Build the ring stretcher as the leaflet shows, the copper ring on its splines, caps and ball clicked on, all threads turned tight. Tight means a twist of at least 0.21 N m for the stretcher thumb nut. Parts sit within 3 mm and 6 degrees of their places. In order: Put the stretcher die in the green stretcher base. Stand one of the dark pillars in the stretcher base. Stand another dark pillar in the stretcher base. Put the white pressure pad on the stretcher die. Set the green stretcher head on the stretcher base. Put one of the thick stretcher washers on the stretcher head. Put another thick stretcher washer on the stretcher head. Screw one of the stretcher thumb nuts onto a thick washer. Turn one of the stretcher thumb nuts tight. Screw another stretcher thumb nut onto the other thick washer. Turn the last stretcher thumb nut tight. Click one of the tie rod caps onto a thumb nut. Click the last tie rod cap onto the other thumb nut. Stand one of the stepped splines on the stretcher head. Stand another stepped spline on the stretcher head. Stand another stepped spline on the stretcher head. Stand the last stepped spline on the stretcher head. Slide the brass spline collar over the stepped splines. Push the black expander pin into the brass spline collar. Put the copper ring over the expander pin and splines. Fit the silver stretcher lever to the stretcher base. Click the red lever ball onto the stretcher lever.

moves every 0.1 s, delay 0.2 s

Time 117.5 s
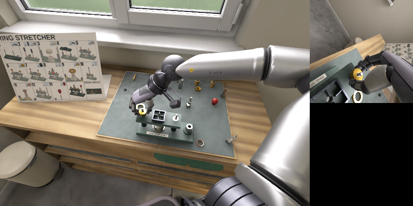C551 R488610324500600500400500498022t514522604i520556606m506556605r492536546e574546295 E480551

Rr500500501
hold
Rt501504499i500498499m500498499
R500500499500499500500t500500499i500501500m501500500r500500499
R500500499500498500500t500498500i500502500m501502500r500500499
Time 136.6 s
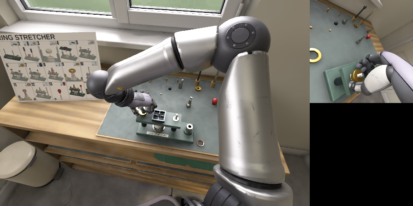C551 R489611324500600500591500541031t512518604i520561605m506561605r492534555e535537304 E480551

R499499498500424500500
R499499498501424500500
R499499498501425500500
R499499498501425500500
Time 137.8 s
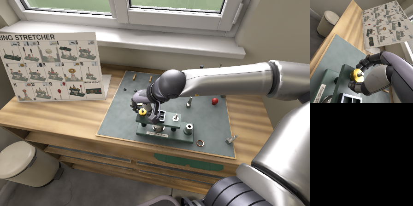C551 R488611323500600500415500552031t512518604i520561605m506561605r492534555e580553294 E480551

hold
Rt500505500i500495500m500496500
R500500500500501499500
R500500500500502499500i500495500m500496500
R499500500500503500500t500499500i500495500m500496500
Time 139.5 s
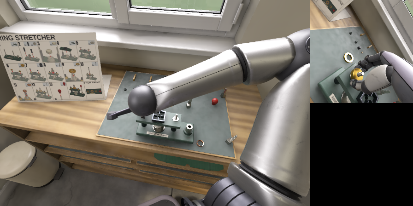C551 R488611324500600499514501599020t512523604i520555605m505555604r492534550e553537301 E480551

R500499500501572500500
R500499500501572500500
R499499500501571499500i498487496m500490496r500501499
R499499500500571499500
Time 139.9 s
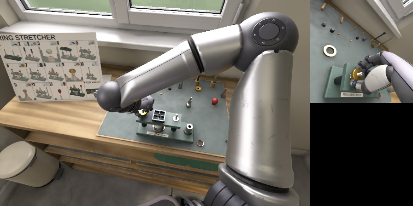C551 R488611324500600500573500568020t512522604i520555605m505555604r492534548e539536303 E480551

R500499500500571500500
R500499500500572500500
R500499500500572500500i498486495r500501499
R500499500500571500500
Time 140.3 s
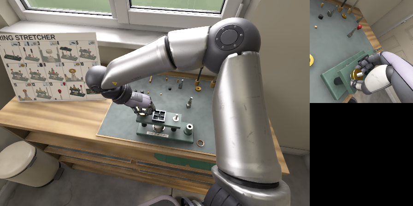C551 R488611323500600500600500498020t511523604i520555605m505555605r492535548e530539305 E480551

R500499500500563500500
R500499500500552500500
R499499500501542500500
R499499500501536500500t506524491
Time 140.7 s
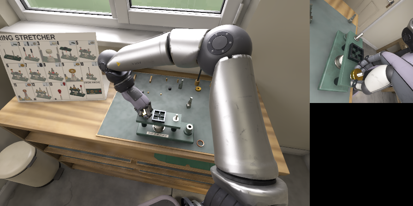C551 R488611323501600500571500430020t511523604i521555605m506555605r492536547e530542307 E480551

R499499500501533500500t506522493i497488496m499490496
R499499501500532501500t506518495i497490497m499492497e522508504
R499499501500532501500t506521493i497488496m499490496e528514506
R499499501500532501500t506523491i498486495m500489495e532519507
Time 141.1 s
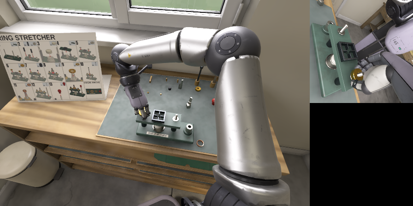C551 R488611323501600500535500406020t511523604i521555605m506556605r492536547e535543308 E480551

R499499501500532500500t506525491i498485495m500488495e533520505
R498499501500532500500t507524491e534521504
R499499501501533500500
R499499502501533501500
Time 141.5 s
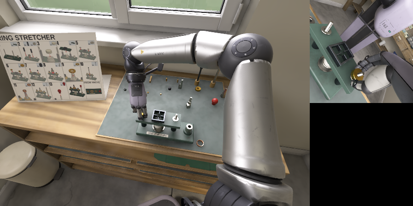C551 R488611324501600500502500400020t510524604i521555605m506556605r492536547e544547310 E480551

R499499502501533501500
R499499502501532501500e529508494
R500499502500532500500t510524491m499487494
R501499501500532500500t511523491i496483494m499488495
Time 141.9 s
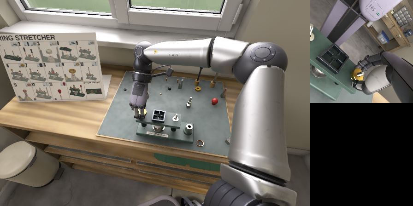C551 R488611324501600500467500406020t509524604i521555605m506557605r492536547e553551309 E480551

R501499501501533500500
R501499500501533500500
R502499500501533500500
R502499500501533501500t514523491
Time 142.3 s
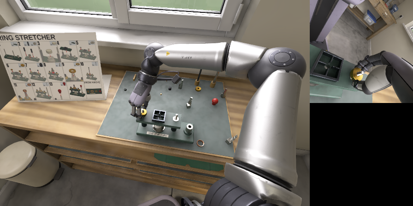C551 R488611324501600499437500422018t508525603i521556606m505555605r492536547e561552307 E480551

R502499500501526501500
Rt515522491i498482493m500493497
R503499497500507500500
Ri497480493
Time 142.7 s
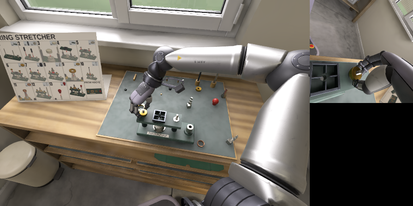C551 R488611324500600500415500448015t508526603i520557606m505551603r492536547e569551302 E480551

hold
hold
Rt511514496i497487496m500496499
R503499497501499499500t503503499i500497499m500499499
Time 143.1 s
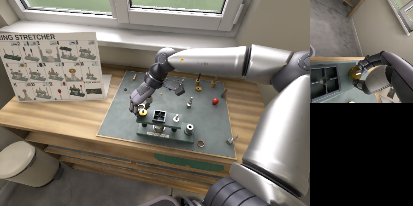C552 R488611324500600499412500453015t508527603i520557606m505551603r492536547e570551301 E480551

R504499496501498499500t500499500i501501500m500501500
R503499496501497500500t500497500i501502500m500502500
R502499497501497500500t501496500i500502500m500503500
R502498498500496500500t501494501i500504500m500504500r500500501
R502490499500495500500t503489501i500508499m500510500r500499504
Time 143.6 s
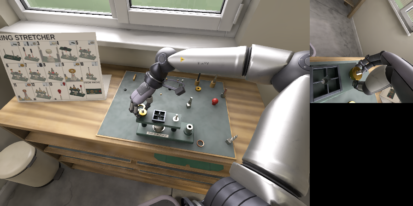C551 R488611324500600500412500452021t507524603i521560606m505555604r492536547e569551301 E480551

R503480500500493500500t504491501i499505499m501511500
R506473502501488500500t504494501m501510501r500499505
R510472505501481500500i499500500m500503500r500499505
R515476508500472499500m500499500
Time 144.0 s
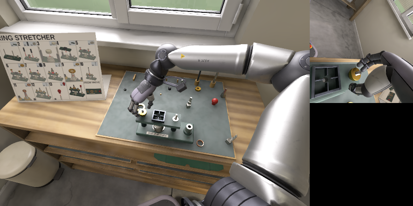C551 R489608324500600500415500448039t510515604i520566605m505566604r492535550e569551301 E480551

R519481512500465499500t501500500m500497500r500500503
R521488515500460499500t501500500
R522493518500458500500
R521498520499457500500
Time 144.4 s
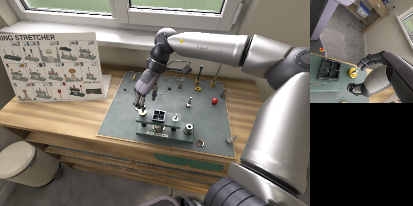C551 R495600328500600501438501421040t512513605i520566605m505566605r492534555e565550304 E480551

R521501522499458500500
R520504524500458499500
R519505526500459499500
R518507528500459499500
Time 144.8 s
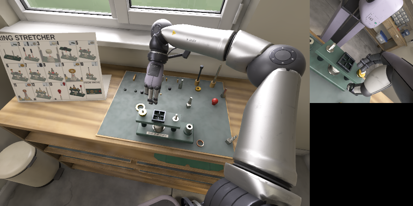C551 R501600334500600500474500403040t513513605i520566605m506566605r492534555e559551307 E480551

R517508530500459499500
R516510532500460500500e466498506
R516510534500460499500e462492503
R515510535501461499500e462491501
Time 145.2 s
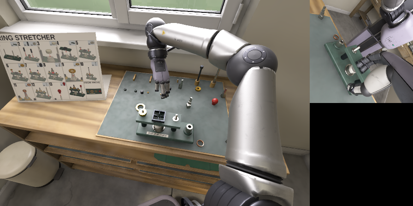C551 R507602343500600500519500402040t513513605i520566605m506566605r492534555e550553311 E480551

R515510537501461499500e465497502
R514511538501462500500e468502502
R513512540501462500500e469505502
R512512541501463499500e471508502
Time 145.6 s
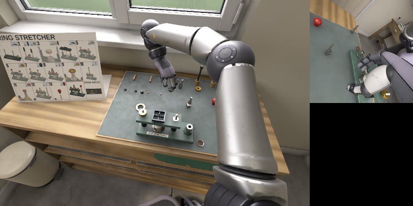C551 R512606354500600499557500418040t513513605i520566605m506566605r492534555e538552312 E480551

R512512542501463499500e476512503
R511513541501465499500
R510513538501468499500
R507512532502474500500
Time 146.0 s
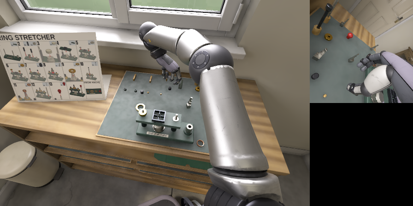C551 R516610367500600499585500447040t513513605i520566605m506566605r492534555e529554313 E480551

R505509525502481500500
R503506516502488500500
hold
hold
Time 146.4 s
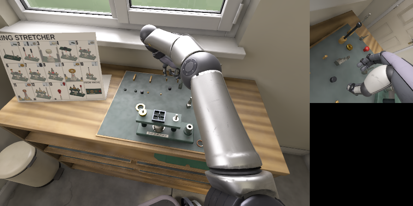C551 R519614377500600499596500472040t513513605i520566605m506566605r492534555e525559314 E480551

hold
hold
B499499500
B494493500
B485481500
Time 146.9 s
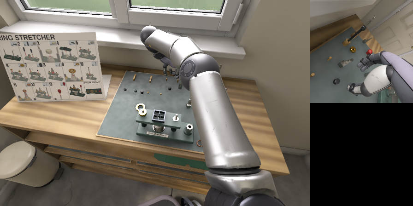C551 R519615378500600500597500475040t513513605i520566605m506566605r492534555e525560315 E480551

B475469499
B468461499
B466459499
B470462499
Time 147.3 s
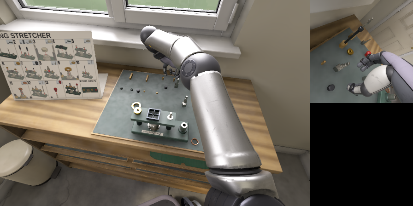C552 R520615378501600500597499475040t513513605i520566605m506566605r492534555e527560314 E480551

B477471499
R496500500 B487483500
hold
hold
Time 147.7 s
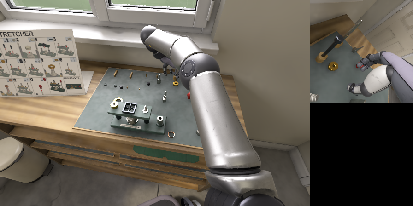C551 R518614378500600500597500475040t513513605i520566605m506566605r492534555e523560315 E480551

hold
hold
hold
hold
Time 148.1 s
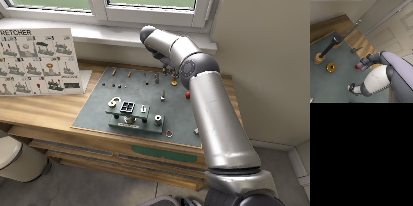C551 R519615378500600500597500475040t513513605i520566605m506566605r492534555e525560314 E480551

hold
hold
hold
R501501501500496500500
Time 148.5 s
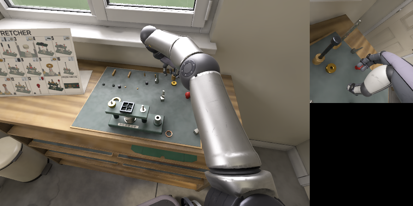C551 R519615378500600500597500475040t513513605i520566605m506566605r492534555e525560315 E480551

R502504503500491500500
R505509507500484500500
R507514509500479500500
R509521512500474500500
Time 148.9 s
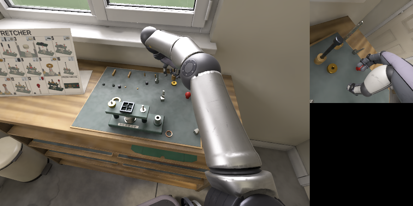C551 R519616379500600500598500480040t513513605i520566605m506566605r492534555e525560315 E480551

R509526514500471500500
R509528514500470500500
R508526512500472500500
R506522509500478500500
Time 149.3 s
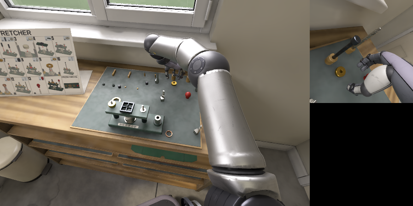C551 R522622383500600500600500508040t513513605i520566605m506566605r492534555e530559315 E480551

R504518506500484500500
R502512504501490500500
hold
hold
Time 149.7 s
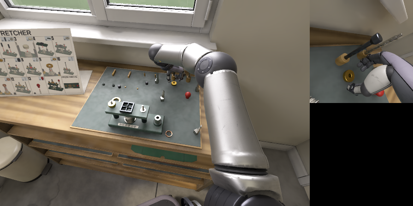C551 R524630386500600500595500531040t513513605i520566605m506566605r492534555e534559315 E480551

hold
R500499499500500500500
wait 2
R500505499t500504500i500496500m500496500
R500511499t500505500i500495500m500495500
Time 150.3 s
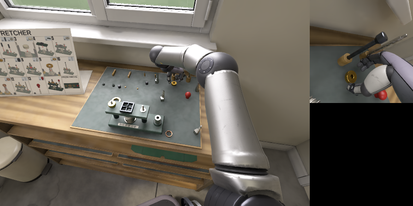C551 R525631387500600500594500534040t513513605i520566605m506566605r492534555e535560315 E480551

R500514499i500495500
R499512499t500504500i500495500m500495500
R499507499t500504500i500495500m500495500
Rt500504500i500495500
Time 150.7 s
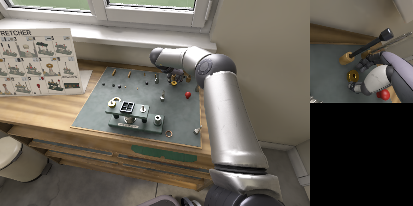C551 R525634387500600500594500534032t513517605i520562605m506561605r492534555e535561315 E480551

Rt500504500i500495500m500495500
Rt500500499i500497500m500495500
Rt500502500i500499500m499500500
Rt500507498i500498499m500499499r500500499
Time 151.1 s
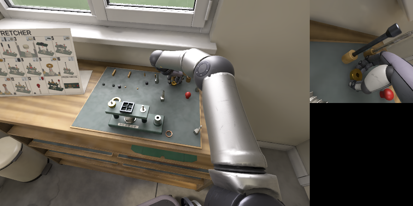C551 R525636387500600500594500534023t513520605i520556606m506556605r492534555e534563316 E480551

Rt501512498i499496499m500498499r500500497
R499497499m500496499
R499488498500499500500i499495499
R498476496500498500500i499494498m500495498r500500498
R495462491500494500500r500500498
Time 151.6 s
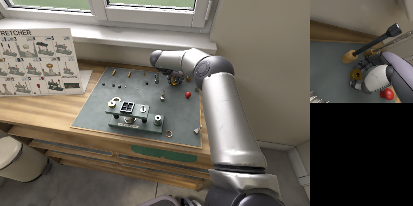C551 R525636387500600500594500534022t513522604i520557605m505556605r492534553e534563316 E480551

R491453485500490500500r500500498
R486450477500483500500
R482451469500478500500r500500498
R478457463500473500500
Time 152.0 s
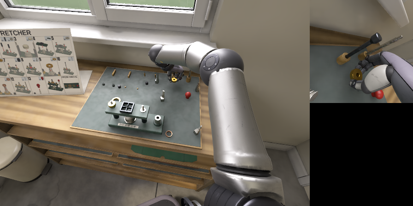C551 R523627385500600500592500539021t513522605i520556605m505556605r492534551e537555313 E480551

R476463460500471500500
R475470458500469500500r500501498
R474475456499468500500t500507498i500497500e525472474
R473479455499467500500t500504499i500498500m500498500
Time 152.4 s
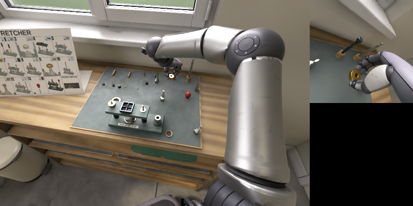C551 R517613375500600500579500561016t513525604i519553604m505554604r492534549e545542306 E480551

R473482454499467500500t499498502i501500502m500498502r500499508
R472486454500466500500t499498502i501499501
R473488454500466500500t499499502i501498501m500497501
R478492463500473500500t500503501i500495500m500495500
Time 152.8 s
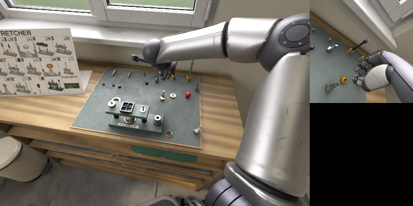C551 R509606362500600500553500585006t513532603i519550604m505551604r492535549e553534298 E480551

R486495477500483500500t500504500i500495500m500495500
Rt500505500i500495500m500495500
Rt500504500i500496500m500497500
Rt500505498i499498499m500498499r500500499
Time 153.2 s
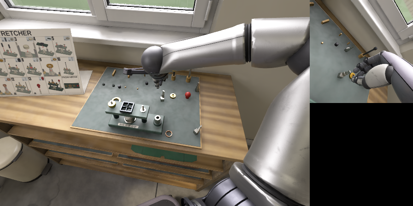C551 R502603350500600501524499597002t513532605i520547605m505546605r492534556e559532294 E480551

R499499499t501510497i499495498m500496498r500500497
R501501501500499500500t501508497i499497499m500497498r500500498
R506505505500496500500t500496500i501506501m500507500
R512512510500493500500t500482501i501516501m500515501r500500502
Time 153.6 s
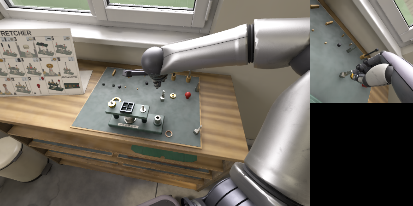C551 R502603349500600501522500598000t513536604i520543605m505543605r492534555e560532293 E480551

R518521516500489500500t500476500i500518500m500518500
R524529520500486500500t500480500i500517499m500516500
R528536524500483500500
R531540526500481500500
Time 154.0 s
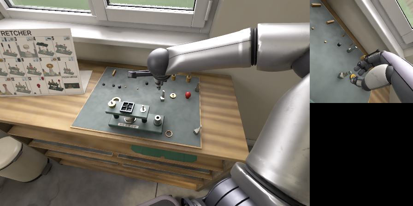C551 R505606352500600500516500599020t513524605i521556606m506556605r492534555e563534294 E480551

R531542526500481500500t500499500i499502500
R528539523500483500500
R523534519500486500500
R517528513500490500500
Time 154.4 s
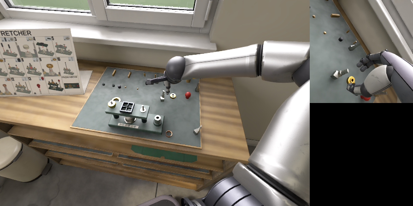C551 R514618360500600500496500600040t513513604i520565605m506565605r492534555e571543296 E480551

R510524508
R504519503
R501512501
hold
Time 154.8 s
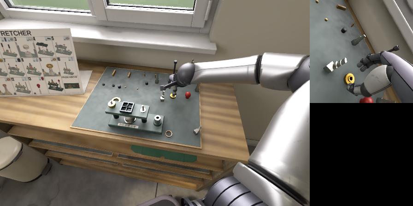C551 R520628365500600499483501599040t513513604i520566605m506565605r492534555e574549297 E480551

hold
hold
hold
R501507500t500505500i500495500m500495500
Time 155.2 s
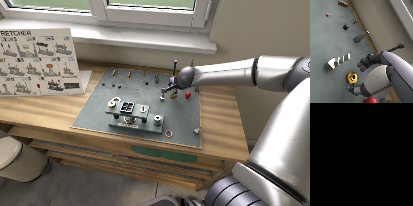C551 R521631365500600500483500599040t513513604i520566605m506565605r492534555e573550298 E480551

R502513500
R502516500t500505500
R501514500t500504500i500496500m500495500
Rt500504500i500496500m500495500
Rt500504500i500496500
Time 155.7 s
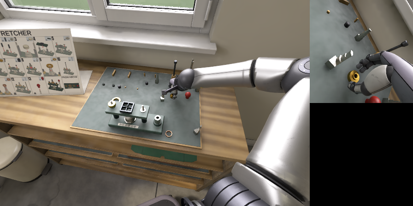C551 R521634366500600499483501599031t513517604i519561605m506561605r492534555e573552299 E480551

Rt500504500i500496500m500501500
Rt500499500i500496500
Ri500498500
Rt500504499m500497499
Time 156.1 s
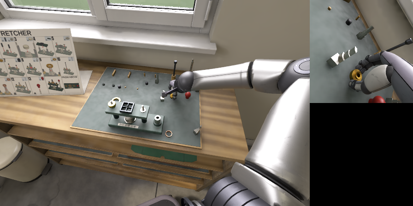C551 R521636366500600500483500599024t513521605i520557605m506558605r492534555e573552300 E480551

Rt500508498i500498499m499495499r500500497
R500498499t500505499i500499499m500497499
R499488499501499500500m500498500
R498475497501498500500t500505499i500498499m500497499r500500498e506492491
R494459493501496500500t500506499i500497500r500500498e509486485
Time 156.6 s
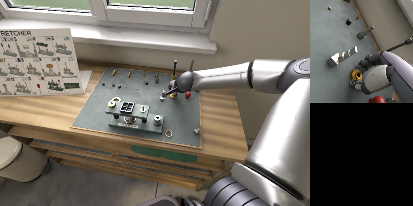C551 R521636366500600500483500599023t513521604i520557605m505557605r492534553e573552300 E480551

R489448487500492500500r500500498e511483481
R482443479500487500500r500500498e512482478
R476444472500482499500t500507499i499497499m500496499r500500498e512485479
R470451466500478500500t501508499i499496499
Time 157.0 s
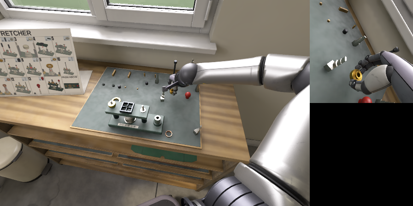C551 R519624364500600500478499598022t513522604i520556605m505557605r492534551e575549296 E480551

R467458461499475500500t501509498m500495499r500501498
R464467458499473500500
R462473456500472500500t501510498i499495499m500494499
R461480455500471500500m500494498r499501499
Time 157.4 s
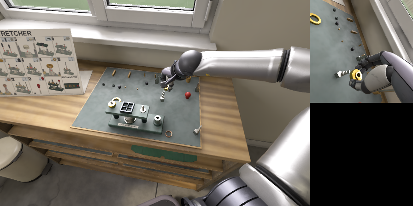C551 R510609353500600500456500590022t513522604i520556605m505557605r492535548e579545290 E480551

R460485454500470500500e500503502
R462490455500471500500e499507506
R464495458499473500500e496506509
R470499466499478500500
